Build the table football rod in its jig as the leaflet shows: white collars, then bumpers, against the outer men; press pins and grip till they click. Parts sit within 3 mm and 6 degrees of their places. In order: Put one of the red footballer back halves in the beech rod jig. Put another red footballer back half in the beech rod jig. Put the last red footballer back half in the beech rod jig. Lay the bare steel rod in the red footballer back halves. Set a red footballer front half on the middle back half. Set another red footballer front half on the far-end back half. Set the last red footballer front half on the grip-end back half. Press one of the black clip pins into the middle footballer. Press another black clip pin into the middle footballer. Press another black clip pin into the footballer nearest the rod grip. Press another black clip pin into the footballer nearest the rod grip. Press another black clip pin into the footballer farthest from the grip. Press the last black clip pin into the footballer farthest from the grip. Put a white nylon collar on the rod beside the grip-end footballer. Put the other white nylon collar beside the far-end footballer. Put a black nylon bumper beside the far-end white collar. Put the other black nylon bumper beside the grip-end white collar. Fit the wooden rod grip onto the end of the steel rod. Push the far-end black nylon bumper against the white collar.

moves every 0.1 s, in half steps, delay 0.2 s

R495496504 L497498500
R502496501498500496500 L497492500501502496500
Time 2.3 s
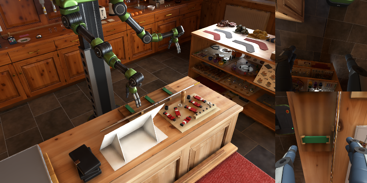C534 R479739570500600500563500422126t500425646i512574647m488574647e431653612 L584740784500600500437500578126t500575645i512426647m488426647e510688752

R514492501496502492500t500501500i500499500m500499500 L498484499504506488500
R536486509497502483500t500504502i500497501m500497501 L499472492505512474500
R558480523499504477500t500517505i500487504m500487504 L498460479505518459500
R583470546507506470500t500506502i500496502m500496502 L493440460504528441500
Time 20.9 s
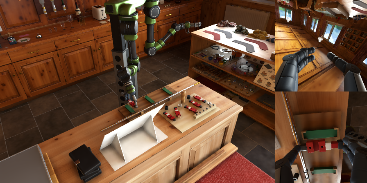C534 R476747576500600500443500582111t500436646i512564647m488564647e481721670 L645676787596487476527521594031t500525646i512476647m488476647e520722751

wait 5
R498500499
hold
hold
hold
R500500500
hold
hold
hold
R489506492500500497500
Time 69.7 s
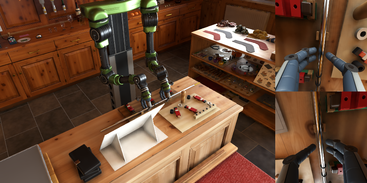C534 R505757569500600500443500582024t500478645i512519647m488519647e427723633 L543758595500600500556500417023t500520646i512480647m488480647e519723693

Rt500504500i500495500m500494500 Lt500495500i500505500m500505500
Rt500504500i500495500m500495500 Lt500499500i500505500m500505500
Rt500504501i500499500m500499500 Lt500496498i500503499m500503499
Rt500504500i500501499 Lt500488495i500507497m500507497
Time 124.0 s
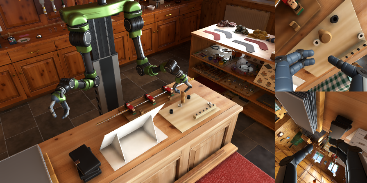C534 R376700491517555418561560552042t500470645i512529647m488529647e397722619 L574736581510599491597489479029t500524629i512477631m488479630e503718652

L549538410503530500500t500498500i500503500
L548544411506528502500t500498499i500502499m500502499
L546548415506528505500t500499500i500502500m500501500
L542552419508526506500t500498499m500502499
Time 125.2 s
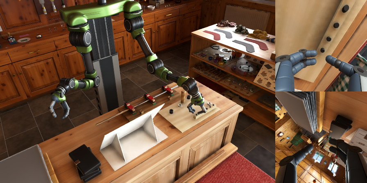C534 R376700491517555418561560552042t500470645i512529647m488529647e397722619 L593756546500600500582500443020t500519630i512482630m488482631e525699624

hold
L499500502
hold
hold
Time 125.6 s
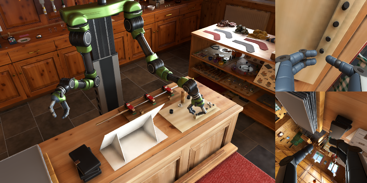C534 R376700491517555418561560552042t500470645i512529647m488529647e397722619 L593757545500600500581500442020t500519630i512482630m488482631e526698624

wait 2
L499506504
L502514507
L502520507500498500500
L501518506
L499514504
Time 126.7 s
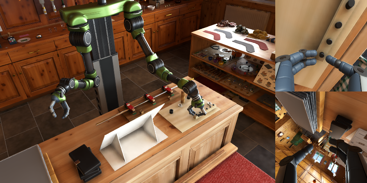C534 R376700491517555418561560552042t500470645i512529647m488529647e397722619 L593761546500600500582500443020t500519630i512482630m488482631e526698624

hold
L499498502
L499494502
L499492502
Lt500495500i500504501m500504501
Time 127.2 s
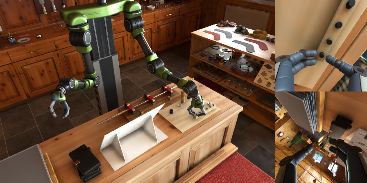C534 R376700491517555418561560552042t500470645i512529647m488529647e397722619 L593761546500600500582500443020t500519630i512482630m488482630e526698624

Lm500505500
Lt500495500i500505500m500506500
Lt500495500i500506500m500506500
Lt500495500i500506500m500506500
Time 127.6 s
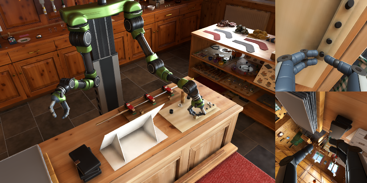C534 R376700491517555418561560552042t500470645i512529647m488529647e397722619 L593760546500600500582500443013t500515630i512485631m488485631e526698624

Lt500495500i500505500m500506500
Lt500500499i500501499m500506499
Lt500499499i500502499m500501499
Lt500498498i500503498m500500499
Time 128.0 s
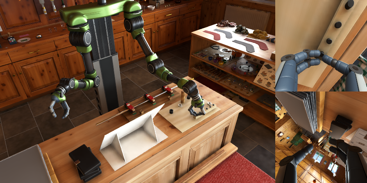C534 R376700491517555418561560552042t500470645i512529647m488529647e397722619 L593760546500600500582500443003t500511630i512490632m488492631e526698624

L499494502t500497499
L499490502
L499486502
L500484503
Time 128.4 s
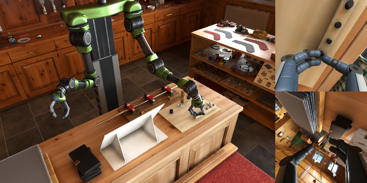C534 R376700491517555418561560552042t500470645i512529647m488529647e397722619 L593760546500600500582500443001t500510629i512490631m488493630e526698624

L500486503
L500488503
hold
hold
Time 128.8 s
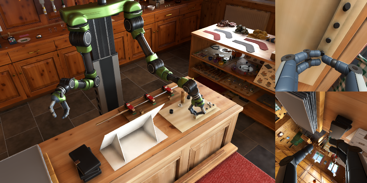C534 R376700491517555418561560552042t500470645i512529647m488529647e397722619 L593758546500600500582500443001t500510629i512490631m488493630e526698624

hold
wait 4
L498502503
L498506503
L498508503t500499500i500501500
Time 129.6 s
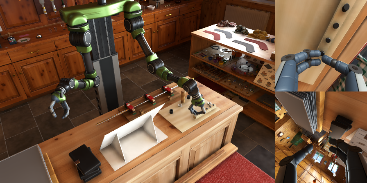C534 R376700491517555418561560552042t500470645i512529647m488529647e397722619 L593757546500600500582500443001t500510629i512490631m488493630e526698624

L499504502t500501500i500499500m500499500
Lt500503500i500497500m500497500
Lt500504500i500496500m500496500
Lt500509500i500492500m500490500
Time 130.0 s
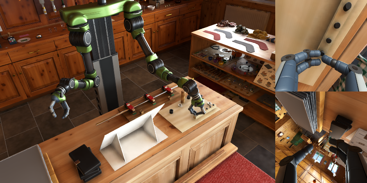C534 R376700491517555418561560552042t500470645i512529647m488529647e397722619 L593758546500600500582500443001t500510629i512490631m488493630e526698624

Lt500507500
hold
hold
hold
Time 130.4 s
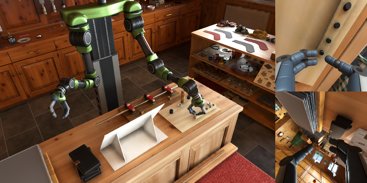C534 R376700491517555418561560552042t500470645i512529647m488529647e397722619 L593758546500600500582500443018t500518629i512483631m488484630e526698624

hold
hold
L499496502
L499494502
L499492502
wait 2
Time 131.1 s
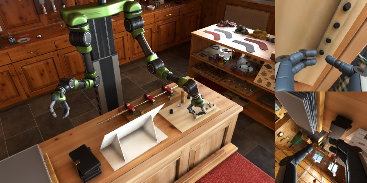C534 R376700491517555418561560552042t500470645i512529647m488529647e397722619 L593758546500600500582500443020t500519629i512482631m488482630e526698624

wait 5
L500502503
L501508506
L501510506
L499512504
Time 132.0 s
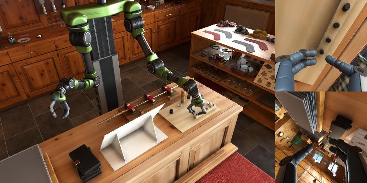C534 R376700491517555418561560552042t500470645i512529647m488529647e397722619 L593758546500600500582500443020t500519629i512482631m488482630e526698624

L499508502
L499506502t500496500i500504500m500504500
Lt500495500i500505500
Lt500495500i500505500m500504500
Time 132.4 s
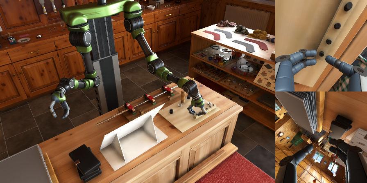C534 R376700491517555418561560552042t500470645i512529647m488529647e397722619 L594760546500600500582500443020t500519629i512482631m488482630e526698624

Lt500495500i500505500m500505500
Lt500495500i500505500
Lt500495500i500505500m500505500
Lt500499500i500505499m500505500
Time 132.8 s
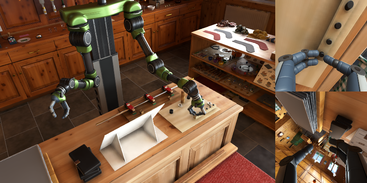C534 R376700491517555418561560552042t500470645i512529647m488529647e397722619 L593760546500600500582500443009t500513629i512487631m488487630e526698624

Lt500501500i500501499m500505500
Li500500499m500505500
Lt500497499i500502499m500500499
Lt500496498
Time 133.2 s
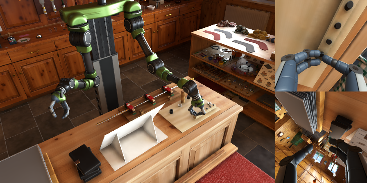C534 R376700491517555418561560552042t500470645i512529647m488529647e397722619 L593760546500600500582500443003t500511630i512490631m488493630e526698624

L499494502
L499490502i500503499m500499500
L499486502
L499484502t500499500
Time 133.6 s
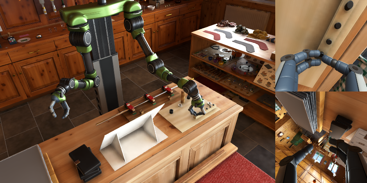C534 R376700491517555418561560552042t500470645i512529647m488529647e397722619 L594760546500600500582500443001t500509629i512489631m488493629e526698624

L498486503
L500488503i500503498
hold
hold
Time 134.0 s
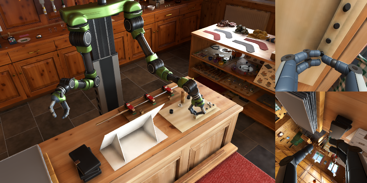C534 R376700491517555418561560552042t500470645i512529647m488529647e397722619 L593758546500600500582500443001t500509629i512490631m488493629e526698624

hold
hold
hold
hold
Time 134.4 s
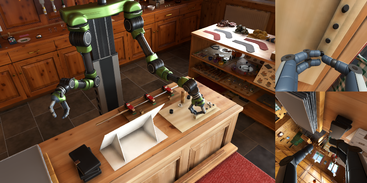C534 R376700491517555418561560552042t500470645i512529647m488529647e397722619 L594757546500600500582500443001t500509629i512490631m488493629e526698624

hold
L498492503
L498484503
L498474503
L495466504
L482462511498498499500
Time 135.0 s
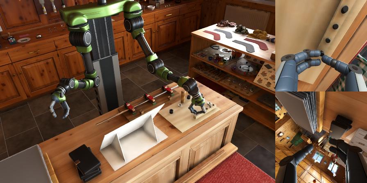C534 R376700491517555418561560552042t500470645i512529647m488529647e397722619 L594756546500600500582500443001t500509629i512490631m488493629e526699624

L459466525497496498500
L428470546495490496500
L400474565494486495500
L375474582495480496500
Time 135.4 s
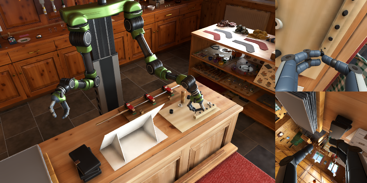C534 R376700491517555418561560552042t500470645i512529647m488529647e397722619 L590751548501600499583499444001t500510629i512490631m488493629e523701626

L358476591497478498500
L351476597497478500500
L349478600500478503500
L349480600502478504500
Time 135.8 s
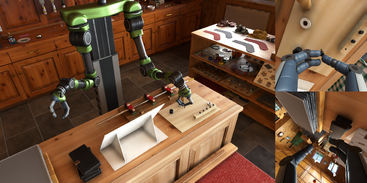C534 R376700491517555418561560552042t500470645i512529647m488529647e397722619 L570747560504600496588495453001t500510629i512490631m488493629e510713639

L349482600502478504500
L349484600502478507500
L349486600504480505500
L354488596504484505500
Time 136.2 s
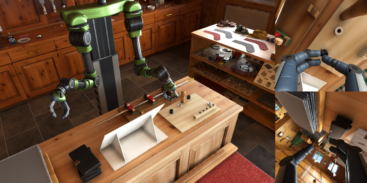C534 R376700491517555418561560552042t500470645i512529647m488529647e397722619 L546743576503600496593496463001t500510629i512490631m488493629e496720655

L365490592505488504500
L383492580505492504500
L403496567505494504500
L430502548
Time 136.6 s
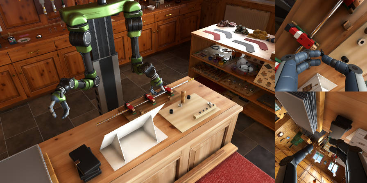C534 R376700491517555418561560552042t500470645i512529647m488529647e397722619 L523741591502600498596498472001t500510629i512490631m488493629e487723671

L455508531
L474508518
L484508511
hold
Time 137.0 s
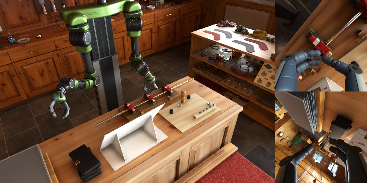C534 R376700491517555418561560552042t500470645i512529647m488529647e397722619 L512742598501600499596499474001t500510629i512490631m488493629e486722681

L496502505502500501500
hold
hold
hold
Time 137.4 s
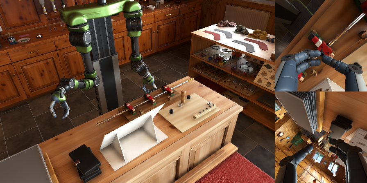C534 R376700491517555418561560552042t500470645i512529647m488529647e397722619 L511743599500600500596500474001t500510629i512490631m488493629e486722682

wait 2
L499512502495500496500
L499522502493500492500
L500526503493500492500
L500520503
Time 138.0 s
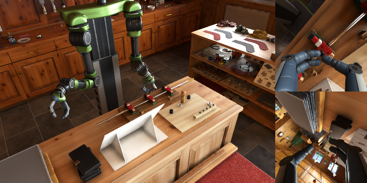C534 R376700491517555418561560552042t500470645i512529647m488529647e397722619 L511743599500600500596500474001t500510629i512490631m488493629e486722682

L500512503
L499506502
hold
hold
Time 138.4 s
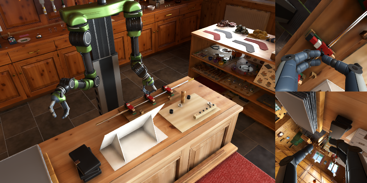C534 R376700491517555418561560552042t500470645i512529647m488529647e397722619 L511747599503600497596496474001t500510629i512490631m488493629e486722686

hold
L500502503
L500504503
L500506503
L500506503
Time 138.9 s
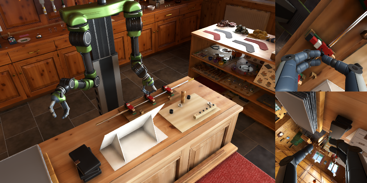C534 R376700491517555418561560552042t500470645i512529647m488529647e397722619 L511747599504600497596496474001t500510629i512490631m488493629e486722686

hold
hold
L499502502
Lt500498499i500502500
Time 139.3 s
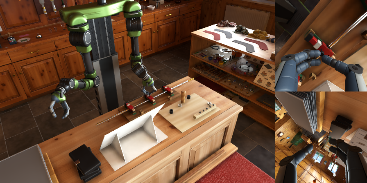C534 R376700491517555418561560552042t500470645i512529647m488529647e397722619 L511748599503600497596496474001t500510629i512490631m488493629e486722686

hold
hold
L500506503
L500514503
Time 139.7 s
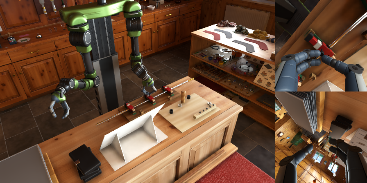C534 R376700491517555418561560552042t500470645i512529647m488529647e397722619 L511748599503600497596496474001t500509629i512490632m488493629e486722687

L500520503
L500520503
L500518503
L500516503i500502499
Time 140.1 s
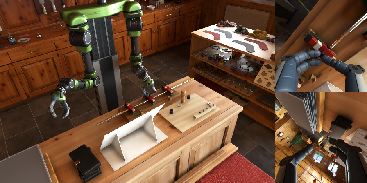C534 R376700491517555418561560552042t500470645i512529647m488529647e397722619 L511750599504600497596496474001t500509629i512490632m488493629e486722687

Lt500499500i500501500
Lt500501500i500499500m500499500
Lt500503500i500498500m500497500
Lt500504500i500496500m500496500
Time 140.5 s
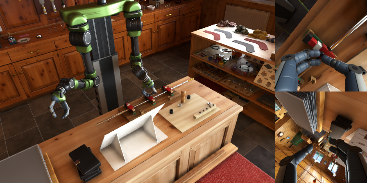C534 R376700491517555418561560552042t500470645i512529647m488529647e397722619 L511752599504600497596496474001t500509629i512489632m488493629e486722688

Lt500505501i500496500m500496500
Lt500504501m500497500
Lt500503501
L499496502
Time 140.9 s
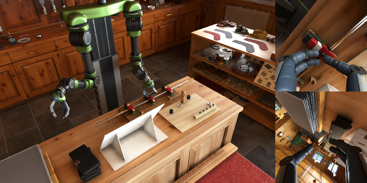C534 R376700491517555418561560552042t500470645i512529647m488529647e397722619 L511753599503600497596496474009t500513629i512486632m488489629e486722688

L500488503502500504500m500499500
L503478502505502506500t500496500i500505499m500503501
L503480502505502506500t500495500i500506499
Lt500495500i500506499m500504501
Lt500495500i500505499m500505500
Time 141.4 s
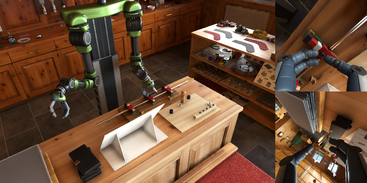C534 R376700491517555418561560552042t500470645i512529647m488529647e397722619 L511751599502600498596498473010t500514629i512486631m488488630e485722687

Lt500495500i500505500m500505500
Lt500496500i500505500m500504500
Lt500498499i500501499m500501499
L500506503500498500500t500498499i500501499m500502499
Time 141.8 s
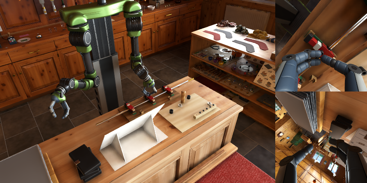C534 R376700491517555418561560552042t500470645i512529647m488529647e397722619 L511750599500600500596500473000t500508629i512493630m488493631e485722685

L500514503i500501499
L500520503
L499524502
L498532503i500501500
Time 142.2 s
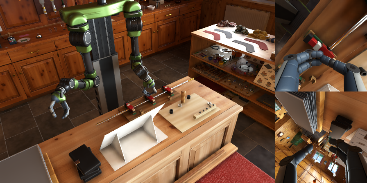C534 R376700491517555418561560552042t500470645i512529647m488529647e397722619 L511751599500600500596500474000t500505628i512495630m488495630e485722686

L499538504
L499536504
L498536503
hold
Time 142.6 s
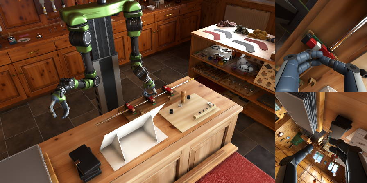C534 R376700491517555418561560552042t500470645i512529647m488529647e397722619 L511753599501600499596499474000t500504626i512495629m488495630e485722686

L498534503
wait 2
L498514503
L498494503
L498482503t500504504i500498503m500497500
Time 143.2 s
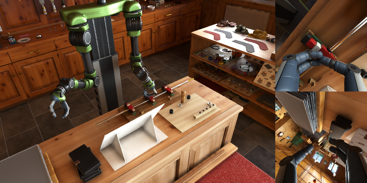C534 R376700492517555418561560552042t500470645i512529647m488529647e397722619 L511754599501600499597499474000t500504625i512494627m488496630e485722686

L498472503t500510504i500491503m500491501
L500468503t500514502i500488501m500487500
L500468503
L500476503i500494500
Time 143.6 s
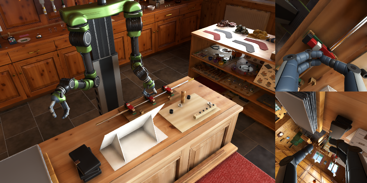C534 R376700491517555418561560552042t500470645i512529647m488529647e397723618 L511752599500600500596500474000t500508628i512492630m488493630e485722686

L499484502
L499492502
L499496502
hold
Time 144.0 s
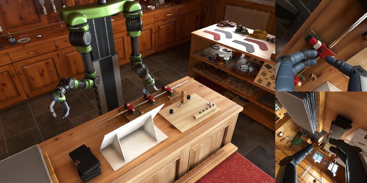C534 R376700491517555418561560552042t500470645i512529647m488529647e397722618 L511748599500600500596500474019t500518629i512483630m488483630e485722684

L500498503
hold
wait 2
L510496497
L523492489
